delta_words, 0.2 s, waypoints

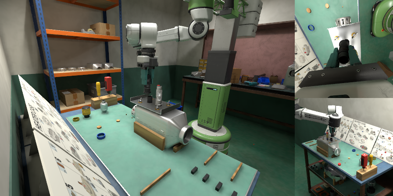R 3 134 688, -1 100 0, 73 1 68, 31. Base. Camera 407, 1 30 95, 100 -2 0

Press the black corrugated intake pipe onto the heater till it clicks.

R right 13 down 10 near 1 tipaway 0 close 30
